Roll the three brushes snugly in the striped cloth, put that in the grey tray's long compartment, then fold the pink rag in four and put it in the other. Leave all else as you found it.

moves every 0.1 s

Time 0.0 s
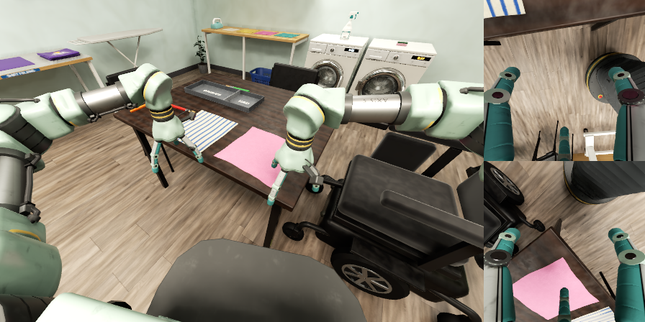C545 R532603331500600500402500520142t500418647i571541647m429541647e595532301 L444602360500600500598500480142t500582647i571459647m429459647e390549316

R501499499 L501498499
B502502503
B508508510
B517516520
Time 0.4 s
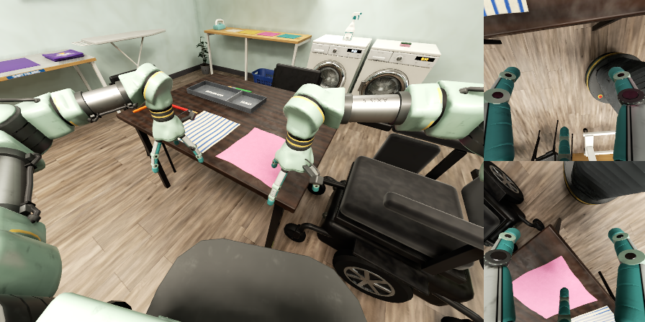C544 R532602332500600500402500520142t500418647i571541647m429541647e595532301 L444601361500600500598500480142t500582647i571459647m429459647e390549317

B526524531
B533532540
B539539548
B544544554
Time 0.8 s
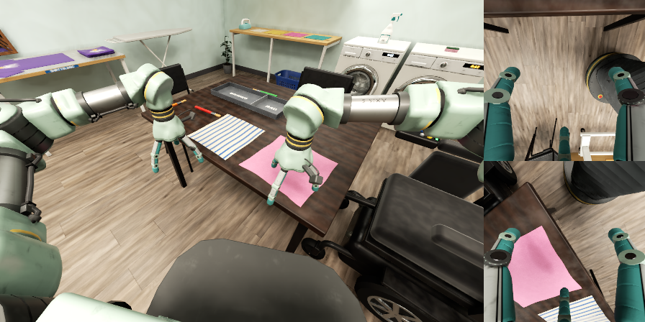C545 R532603332500600500402500520142t500418647i571541647m429541647e597533297 L444602361500600500598500480142t500582647i571459647m429459647e393549316

B547547559
B548549562
L499499498 B549550562
B548549561
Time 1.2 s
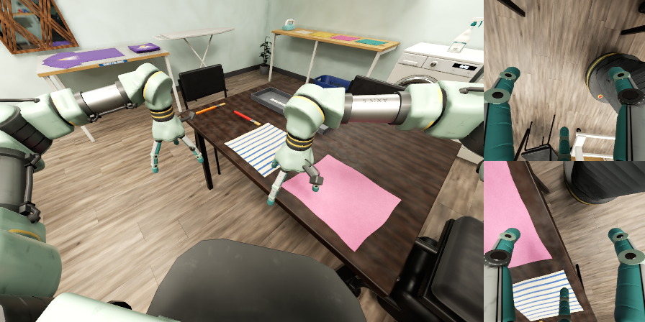C545 R532603331500600500402500520142t500418647i571541647m429541647e598532295 L444602360500600500598500480142t500582647i571459647m429459647e393548315

B545546557
B541542552
B537536545
B530529538
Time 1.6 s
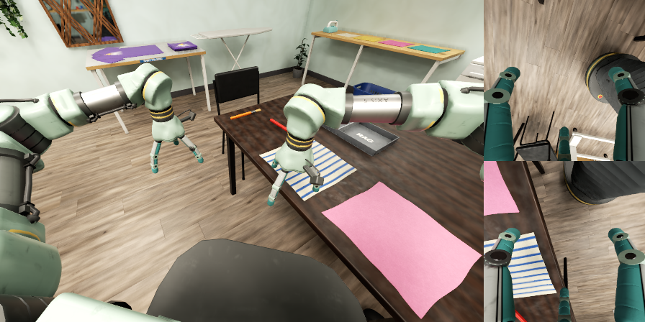C545 R533603331501600499402501520142t500418647i571541647m429541647e598532296 L445602360500600500598499480142t500582647i571459647m429459647e393548314

B522521528
B514513517
B507506507
B505501505
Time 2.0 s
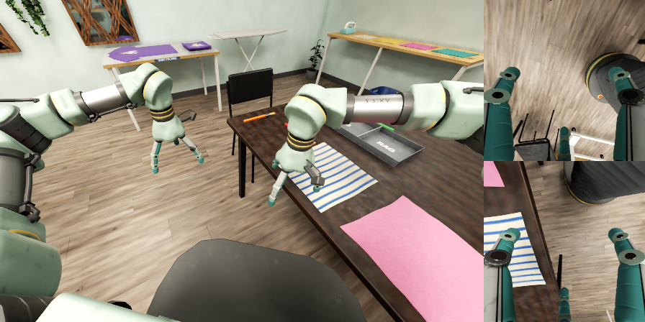C545 R533603331500600500402500520142t500418647i571541647m429541647e596532300 L445602359500600500598500480142t500582647i571459647m429459647e390548315

B510500509
B519500516
B527501522
B534502528
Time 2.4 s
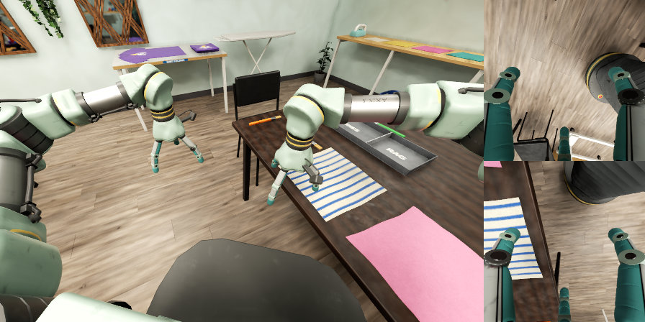C544 R532603332500600500402500520142t500418647i571541647m429541647e595533299 L444602361500600500598500480142t500582647i571459647m429459647e391549316

B540503533
B545504537
B549504541
R500498498 B553504544
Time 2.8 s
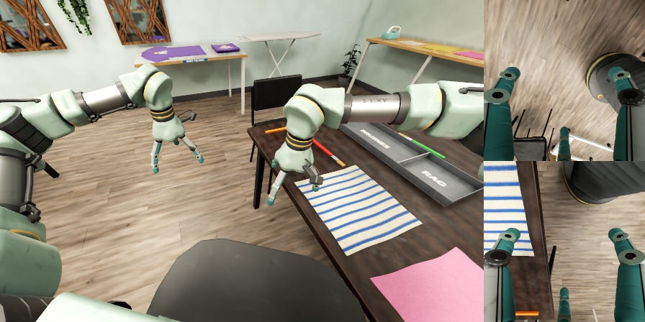C545 R532603332500600500402500520142t500418647i571541647m429541647e595532297 L444602361500600500598500480142t500582647i571459647m429459647e391549316

B556504547
B557505548
B557505549
B557505548
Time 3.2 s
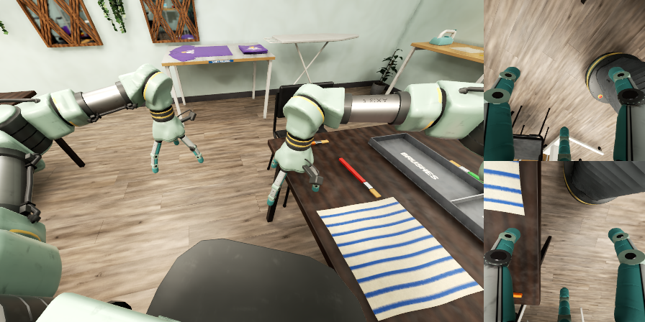C545 R532603331500600500402500520142t500418647i571541647m429541647e595532296 L444602360500600500598500480142t500582647i571459647m429459647e391549315

B556504546
B553504544
B548503541
B544503537
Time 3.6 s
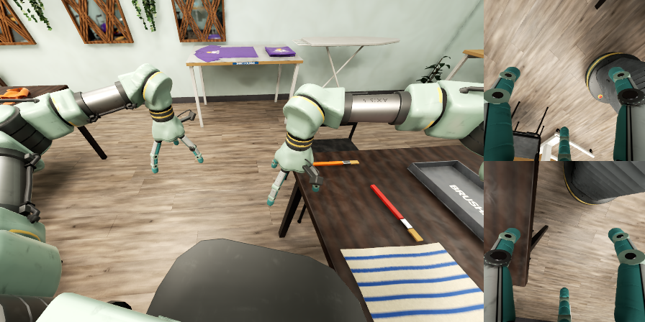C545 R532603331500600499402500520142t500418647i571541647m429541647e595532297 L444602360500600500598500480142t500582647i571459647m429459647e390549314

B538503532
B532502527
B525501521
B518501515
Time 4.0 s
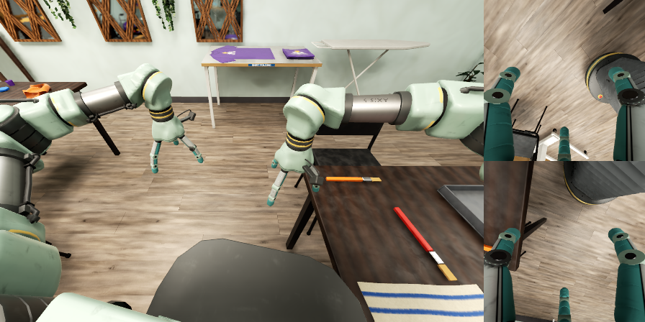C545 R532603331500600499402500520142t500418647i571541647m429541647e595532298 L444602360500600500598500480142t500582647i571459647m429459647e390548314

B510501508
hold
hold
hold
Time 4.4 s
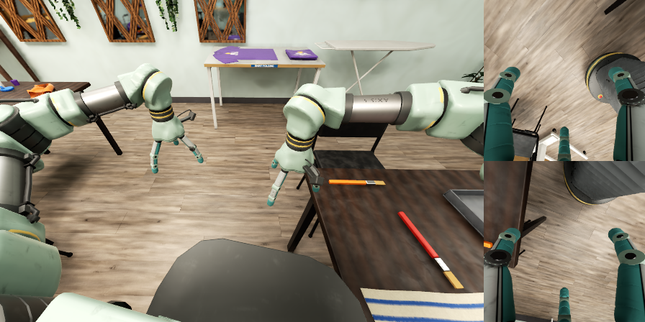C545 R532602331500600500402500520142t500418647i571541647m429541647e595532301 L444601360500600500598500480142t500582647i571459647m429459647e390549316

hold
hold
hold
hold
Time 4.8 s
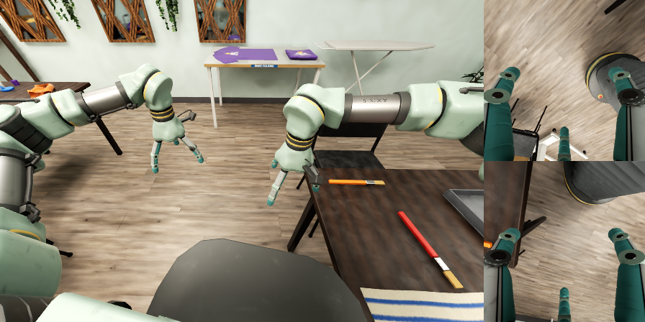C545 R532603331500600500402500520142t500418647i571541647m429541647e595532301 L444602360500600500598500480142t500582647i571459647m429459647e390549316

hold
hold
B506497505
B516493514
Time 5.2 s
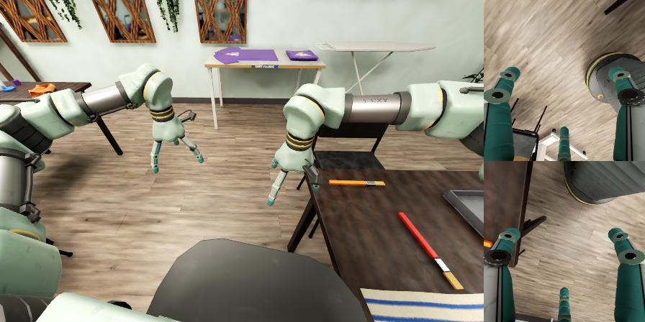C544 R532602332500600500402500520142t500418647i571541647m429541647e595532301 L445601361500600500598500480142t500582647i571459647m429459647e390549317

B529487524
B539483532
B547480538
B549479541
